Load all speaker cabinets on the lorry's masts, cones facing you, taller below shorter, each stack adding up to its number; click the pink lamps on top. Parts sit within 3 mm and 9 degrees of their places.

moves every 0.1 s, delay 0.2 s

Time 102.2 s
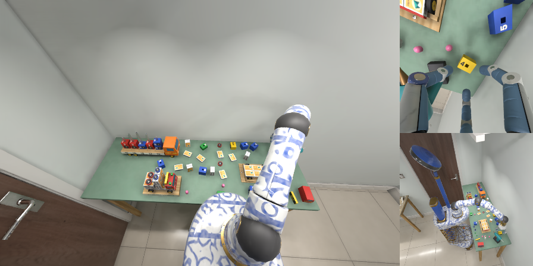C549 R627677376500600500519500598057t500463647i532518647m469518646e574580323

R500500500
hold
hold
R500502500
R500507500
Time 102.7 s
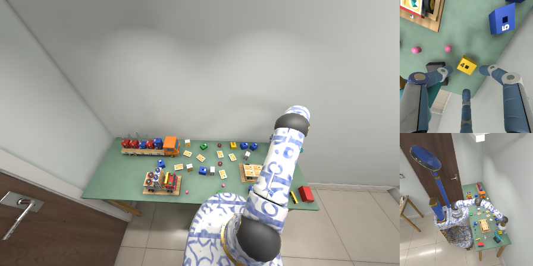C549 R627678376500600500519500598057t500463647i532518647m469518646e574581324

R501516500
R501525500
R501530500
R500528500t500503500i497498500m502499501
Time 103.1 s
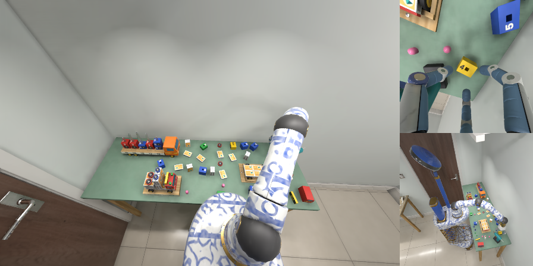C549 R627683376500600500519500598057t500463647i532518647m469518646e575583324

R500520500t500509500i492496500m507496501
R500511500t500513500i489494500m510494500
R500504500t500502499i497499499m503498499
Rt500506498i492495497m508495497
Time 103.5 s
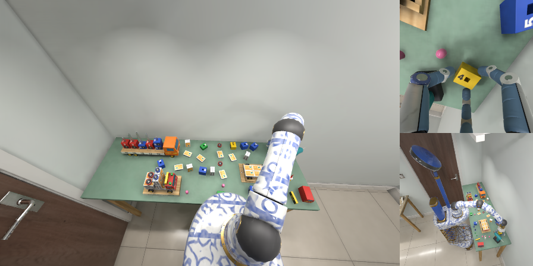C549 R627693376500600500519500598047t500469647i527516647m472516647e577589326

Rt500510496i486492494m514492494
Rt500513495i482490492m517490492
R500499500m517492493
R500495500t500509497i483493493
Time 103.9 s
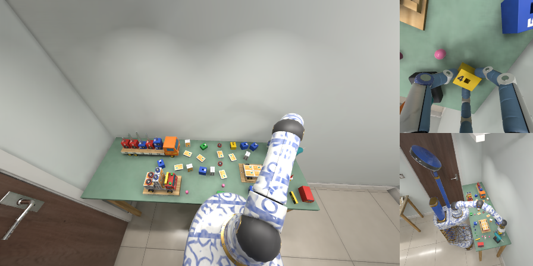C549 R627694376500600500519500598036t500475645i524512646m476512646e577590326

R499489500
R495479498i483494493m517494493
R490473496m517495493
R477479490
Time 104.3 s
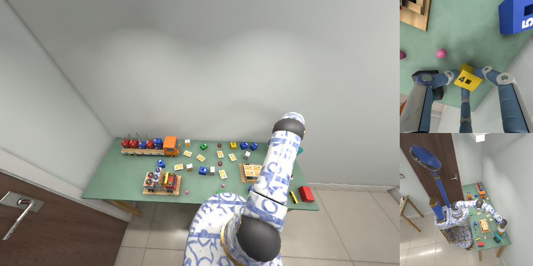C549 R627690376500600500519500598034t500477645i523511646m477511645e577588326

R465488486500501500500
R463496485i482495493
R469502488500500500500
R482512493
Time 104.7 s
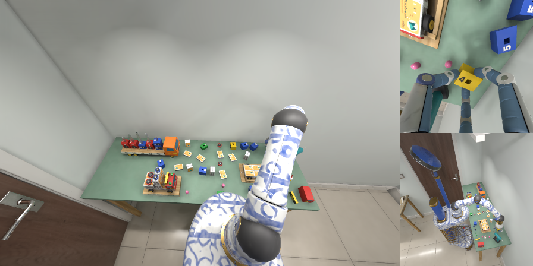C549 R618683372500600500519500598034t500477645i523511646m477512645e570576323

R494520497t500507497m518495493
R499520499
R500514500e501510506
R500507500e499506504
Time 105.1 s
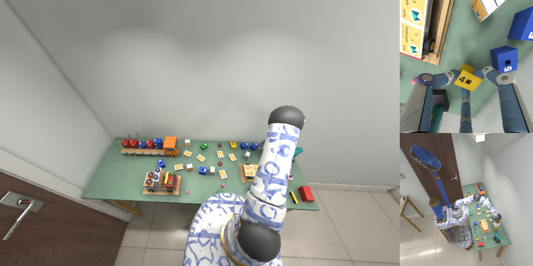C549 R609688369501600500519499598034t500477645i523512646m477512646e566573323

Ri481495492m518496493
hold
R500500500
Rt500506498i482496493
hold
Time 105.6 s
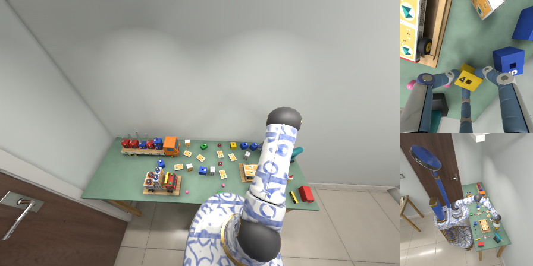C549 R609691369500600500519500598034t500477645i523512646m477512646e566575325

Ri481496493
R499500500
Rt500505498m518497494
R500500500m518497493
Ri481495492m519496493
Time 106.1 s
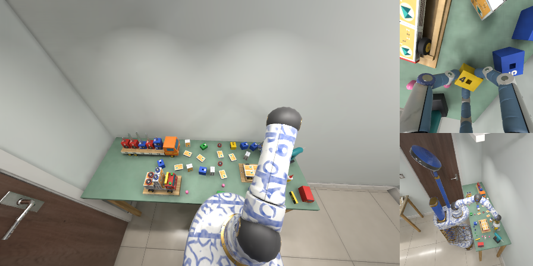C549 R609692369500600500519500598034t500478645i523513646m477512646e566576325

Ri481496492
R500501500
R500503500
R500505500t500504498m519496493
R500506499
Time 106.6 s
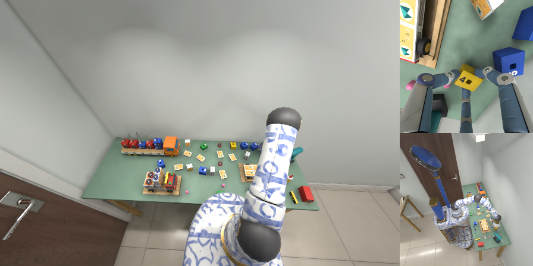C549 R609692369500600500519500598034t500478645i523513646m477513646e566576325

R501504499m519497493
R500500500t500504499
hold
hold
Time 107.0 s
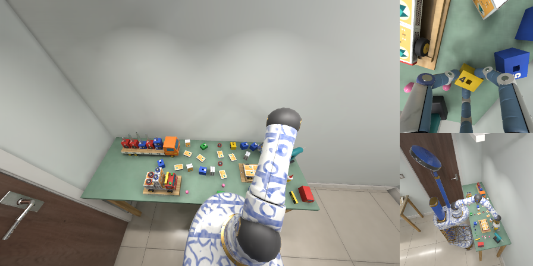C549 R609694369500600501519499598034t500477645i523513646m477513646e566577325

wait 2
Rt500503499
Ri484494494m516494494
Rt500501500i492499498m508499498
Rt500500499i500501500m500501500
Rt500499500i501501500m499501500
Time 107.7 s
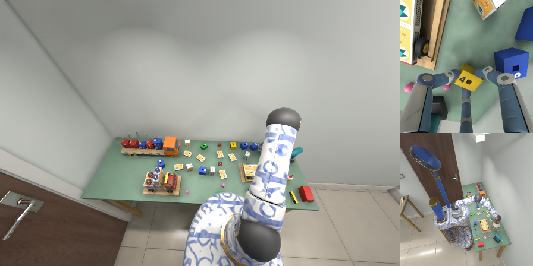C549 R609693369500600500519499598034t500477645i523513646m477513646e566577325

Rt500498500i501501500m499501500
Rt500498500i501501500m499501500
Rt500496500i503502500m497502500
Rt500489501i509506500m491506500
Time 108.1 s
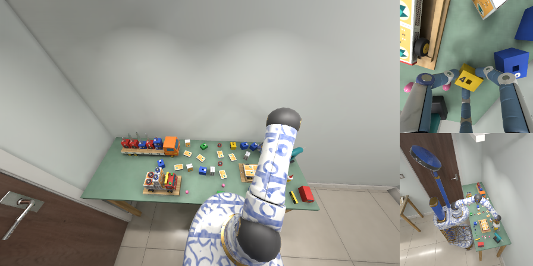C549 R609694369500600500519500598039t500475645i525514646m474514646e566577325

Rt500487501i509506500m491506500
Rt500489501
hold
hold
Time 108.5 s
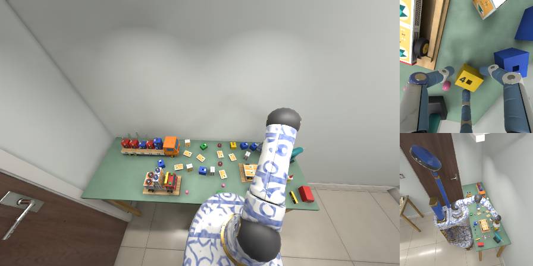C549 R609694369500600500519500598059t500464646i533519646m467519646e566577325

hold
R500499500
R500498500
R500495500
R500493500
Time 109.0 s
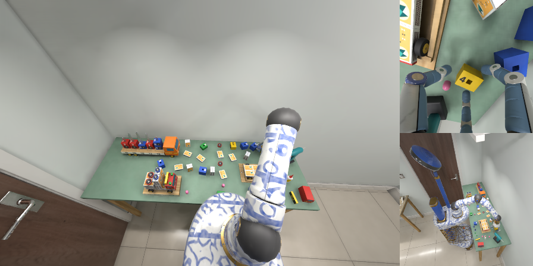C549 R609693369500600500519500598064t500460647i535520646m465520646e566577325

R500490500
R500487499
R500489499
hold
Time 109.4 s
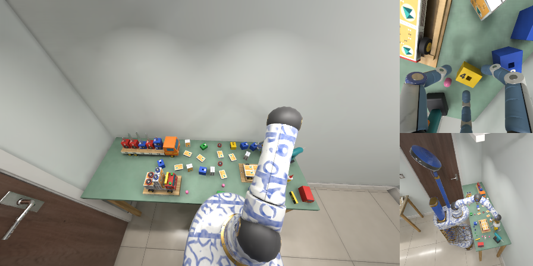C549 R609690369500600500519499598064t500460647i535520646m465520646e566575324

hold
R500495501
R500488500
R500479500
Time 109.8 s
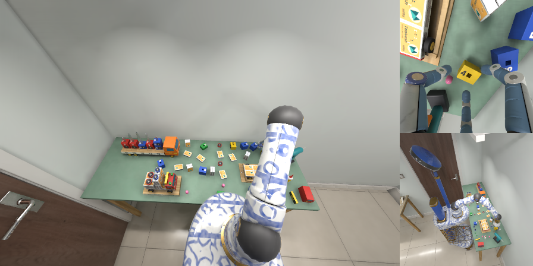C549 R609688369500600500519500598064t500460647i535520646m465520646e565573323

R500474500500501500500t500502500i498499500m502499500
R500480500500506500500t500503499i496498499m504498499
R500490500500512501500t500501500i498499500m502499500
R499497500500522501500t500504499i496498499m504498499
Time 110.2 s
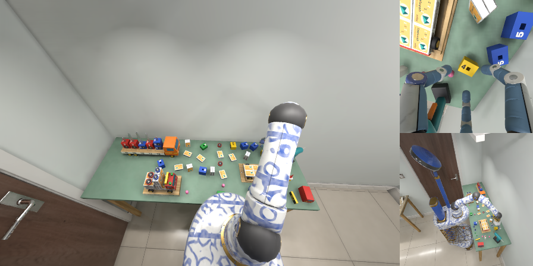C549 R609679369501600501521499598063t500461647i534520646m465520646e564569321

R499499499500532500500t500500501i501501501m500500501
R499500499500538500500
R499500499500541501500i502501501
R500500499500541501500t500499500
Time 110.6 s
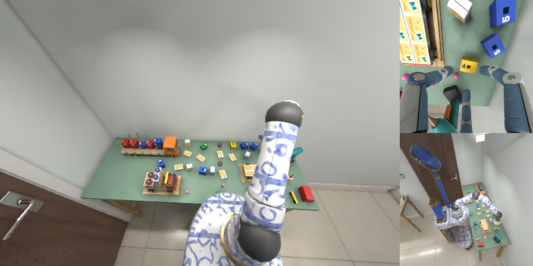C549 R609678369500600501549499587057t500464646i531518646m468518646e561568322

R500500499500541500500
R499500500500541500500
R499500499500540500500e487507508
R499500499500537500500
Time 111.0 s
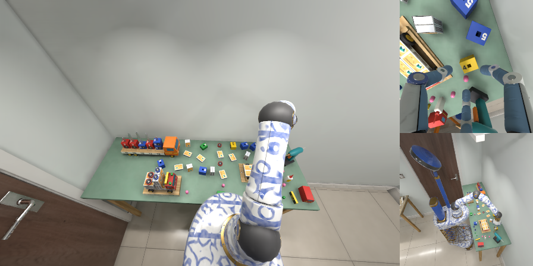C549 R609678368500600500593500537060t500462647i533519647m467519647e557570324

R499500500500532500500
R500500500500521500500
R500500499500511500500
hold
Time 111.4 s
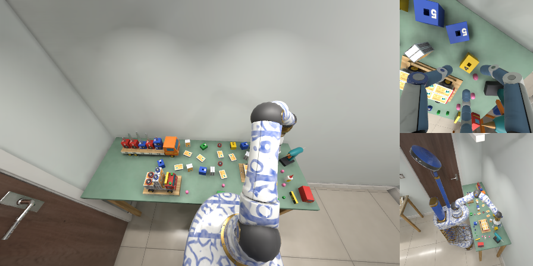C549 R609678368500600500599500487060t500462647i533519647m467519647e552572327

hold
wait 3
R500501501
R500504502
R501510504500501500500
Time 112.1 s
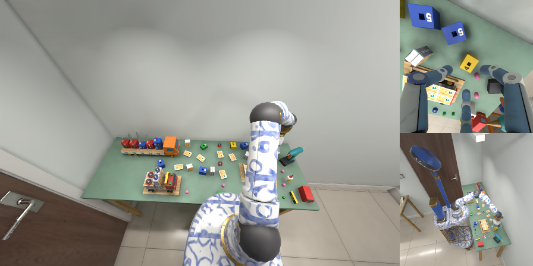C549 R608678368500600500598500482060t500462647i533519647m467519647e552573327

R501517506
R501522506
R500524504
R500523502
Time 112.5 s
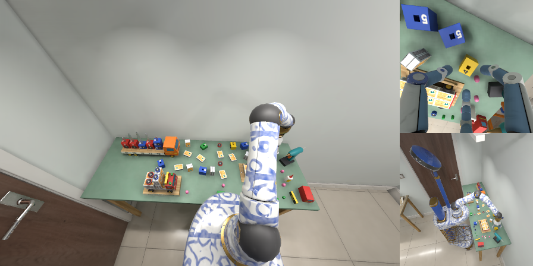C549 R609682370500600500598500481060t500462647i533519647m467519647e553576329

R500520500t500503500i497498500m503499500
R500513500t500509500i492496500m508496500
R500507499t500512500i489494500m511494500
Rt500512500i489494500m510494500
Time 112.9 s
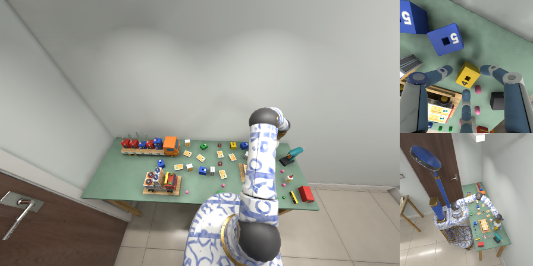C549 R609691371500600500598500481060t500462647i533519647m467519647e555582331

Rt500500499i496498498m504498498
Rt500501497i490496495m509496495
Rt500505496i484493493m515493493
Rt500508496i484493493m516493493
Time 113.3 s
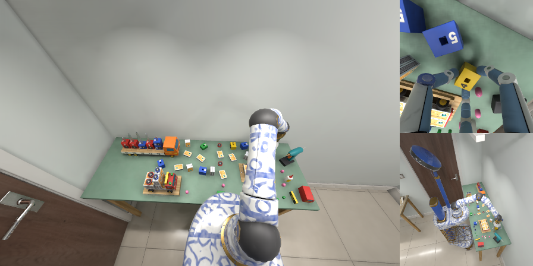C549 R609693371500600500598500481043t500474647i528514648m472514648e555583332

Rt500505498
R500499500
R500496500
R500491500
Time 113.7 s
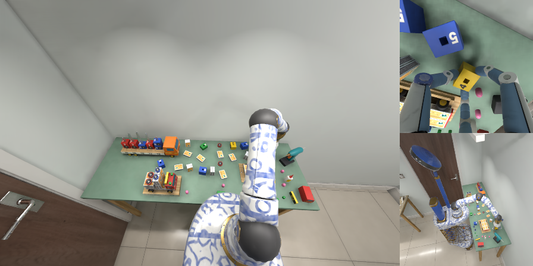C549 R609693371500600500598500481040t500476644i527512646m473512645e555583332

R500478500
R500464500
R500453499i484496495
R499449496m516496495
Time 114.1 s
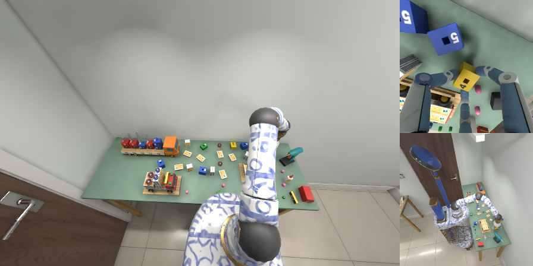C549 R609689371500600500598500481040t500476644i527512646m473511645e554580330

R499455486
R499466476e491475484
R499481477
R500492483
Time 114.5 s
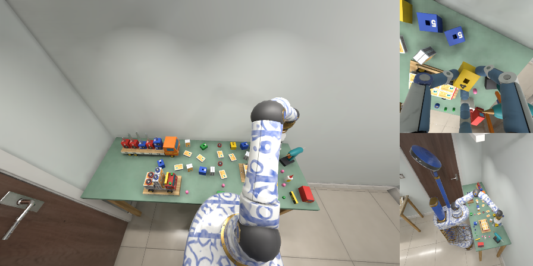C549 R609671369500600501598500481040t500476644i527512646m473512645e551568324

R500498491
R500500497t500504499i484496494
hold
hold
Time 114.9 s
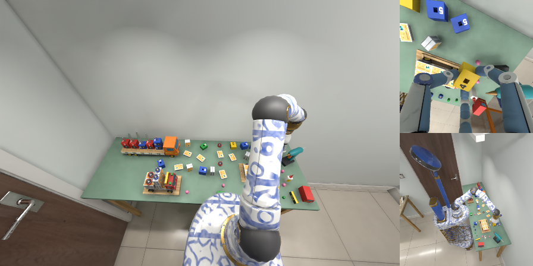C549 R608664361500600501598500481040t500476644i527512646m473512646e549562320

Rm517496494
B499504500
B499510500
B498517500
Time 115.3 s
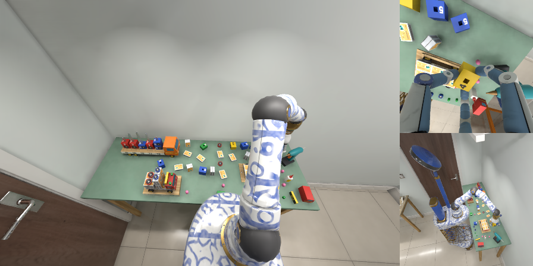C549 R608664361500600500598500481040t500476644i527512646m473512646e549562320

B496523500
B495530500
B495536500
B494541500
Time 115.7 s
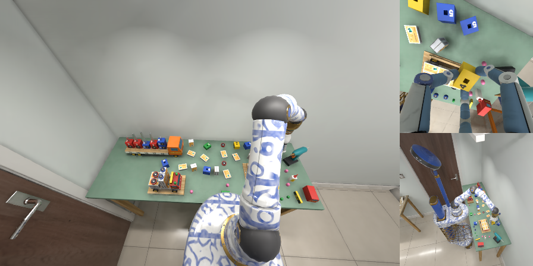C549 R608664361500600500598500481040t500476644i527512646m473512646e549563320

Rm517497494 B493545500
B492548500
B492551501
B492552501
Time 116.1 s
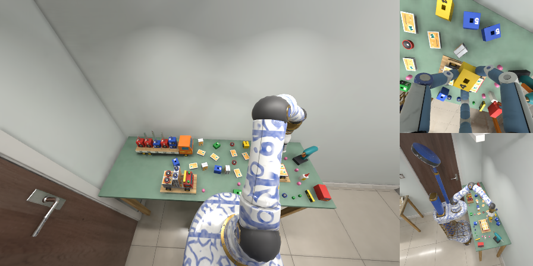C549 R608664361500600500598500481040t500476644i527512646m473512646e551563320

B493552500
B492552500
Ri483497494 B492550500
B493547500
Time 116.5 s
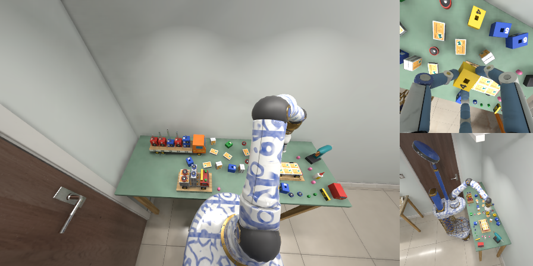C549 R608664361500600500598500481040t500476644i527512646m473512646e549563320

B494544500
Rm517496494 B494540500
B495535500
B496528500
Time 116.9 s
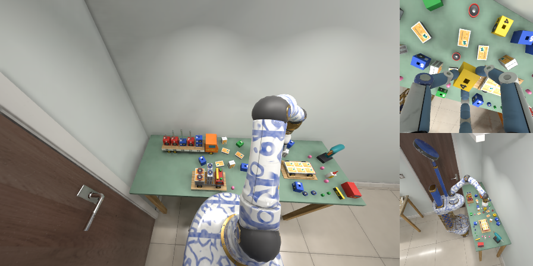C549 R608664361500600500598500481040t500476644i527512646m473512646e551563320

B497522500
B497515500
B498509500
hold
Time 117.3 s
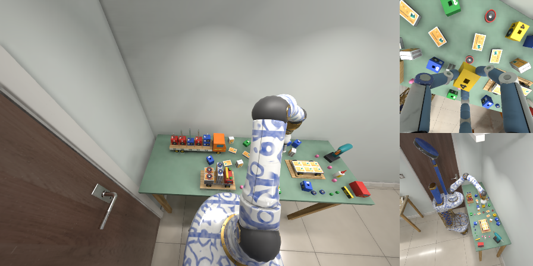C549 R608664361500600500598500481040t500476644i527512646m473512646e550562320

hold
hold
hold
hold
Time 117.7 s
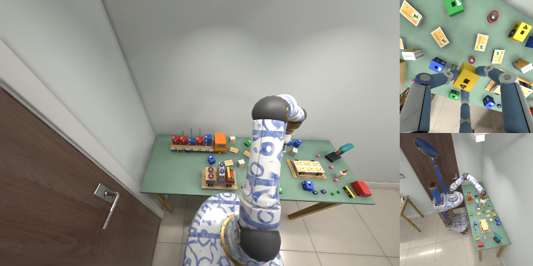C549 R608664361500600500598500481040t500476644i527512646m473512646e549563320

R500496500
R500490500
R497477500500498500500
R493464501500494500500
R484453502500485500500
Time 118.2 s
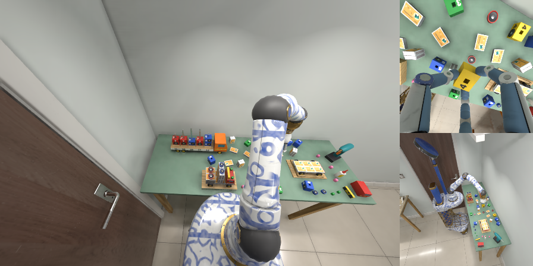C549 R608662361500600500598500481040t500476644i527512646m473512646e549562319

R474449504500476500500
R465456505499467500500m517497494
R460468507499463500500
R458482508499461500500
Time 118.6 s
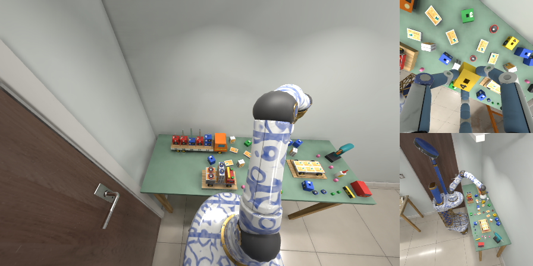C549 R603647362500600501600500496040t500476644i527512646m473512646e544553311

R458493507499461500500
R457498507499460501500i483497494
R458499508500460501500
R458500507500461500500
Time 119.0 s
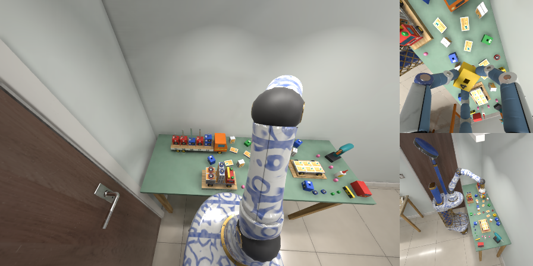C549 R584635365501600500583499555040t500476644i527512646m473512646e539546302

R458500507500461500500
R457500507500461501500e490498496
R458500507499461501500
R458500507500460500500
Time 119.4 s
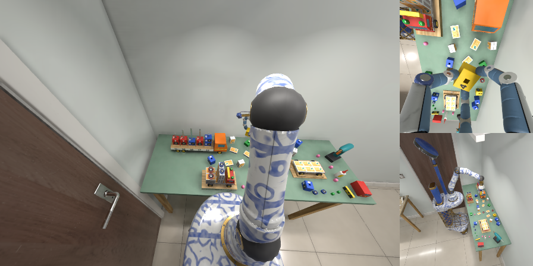C549 R566635368500600500539499592040t500476644i527513646m473512646e536543298

R458500508500461500500
R458500507500461500500
R457500507500461500500
R458499507500461500500
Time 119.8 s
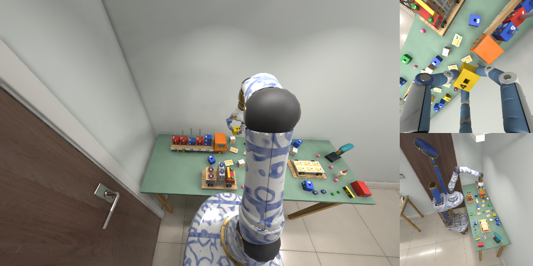C549 R548635372500600500481500598040t500476644i527513646m473512646e532543297

R458500507500460501500
R458500508500460501500
R457500508500460500500m518497494
R457500507500461500500
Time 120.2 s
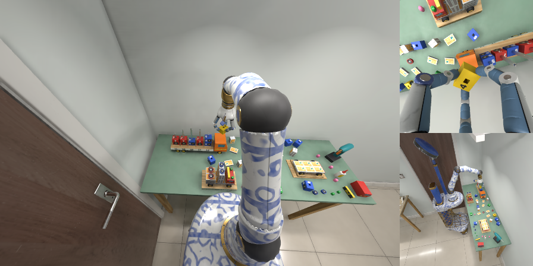C549 R530635375500600500430500572040t500476644i527513646m473512646e529544298

R458500507500461500500
R459499507501461501500i482497494
R458500507501460501500
R458500507500460500500
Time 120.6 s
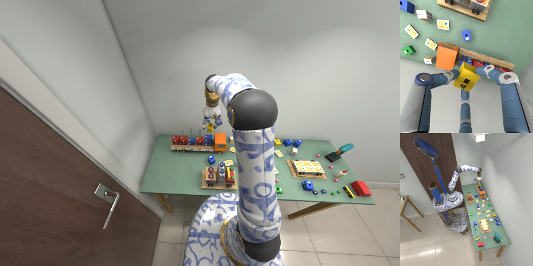C549 R512635378500600499402501521040t500476644i527513646m473513646e525547302

R458500507500461500500
R457500507500461500500e484514512
R458500507501461501500
R458500507501460501500
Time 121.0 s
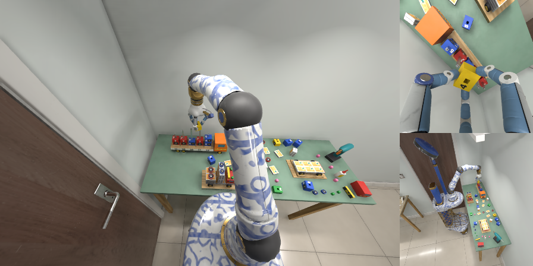C549 R494635381500600499407500463040t500476644i527513646m473513646e521552308

R459500507501461500500
R458501507500461500500
R459504507500462500500
R466514506501467501500
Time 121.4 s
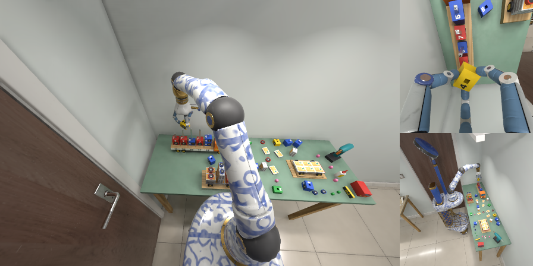C549 R476635385500600500443500418040t500476644i527513646m473513646e514560314

R473524504501474501500
R484532503500485500500
R493536502500493500500
R498528501
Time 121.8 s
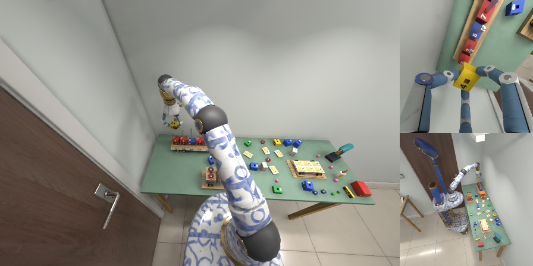C549 R462641387500600500488500401040t500476644i527513646m473513646e507571320

R500515500
R500506500t500503499
R501502500i482498494
hold
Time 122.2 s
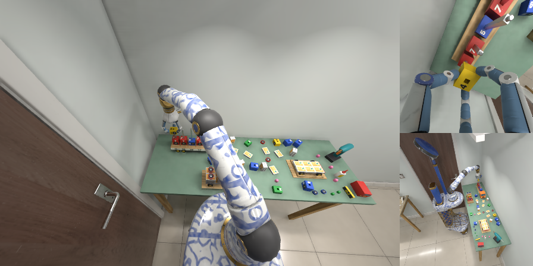C549 R460652388500600500495500400040t500476644i527513646m473513646e505576322

hold
hold
hold
R500501502498500499500
R501503503495500498500i482497494
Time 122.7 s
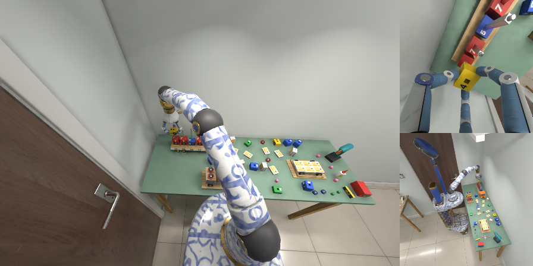C549 R460653388500600500494500400040t500476644i527513646m473513646e506575322

R501506503495500498500
R501506501
R500505500
R500505500
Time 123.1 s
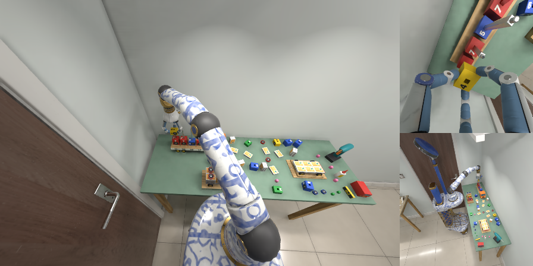C549 R460654388502600495494495400040t500476644i527513646m473513646e504581324

R500506500m518497494
R501506500
R501506500
R500506500
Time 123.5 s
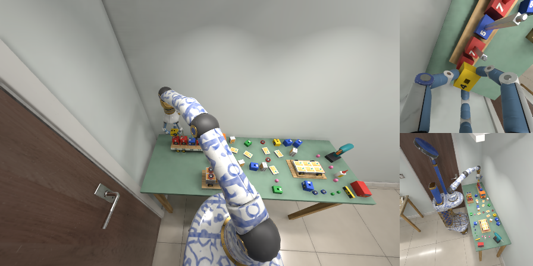C549 R460656388502600494494494400040t500476644i527513646m473513646e504583325

R500504500
hold
hold
hold
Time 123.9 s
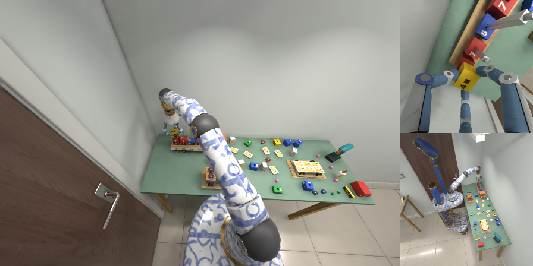C549 R460659389502600494494495400040t500476644i527513646m473513646e504583325

R500503500
R500506500t500502499i487496496m513496496
R501512499t500501500i495499499m505499499
R501515499t500499500i500501500m499500500
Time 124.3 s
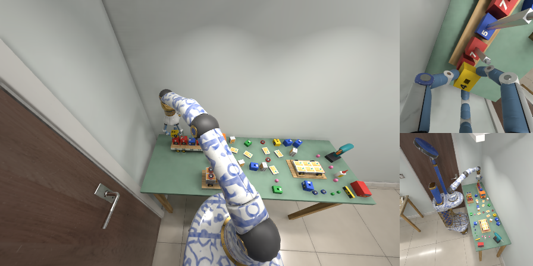C549 R460660389502600494494495400040t500476644i527513646m473513646e504583325

R500513500t500499500i501501500m499501500
R500509500i500501500m501500500
Ri500501500m501501500
Rt500496500i503502500m498503500
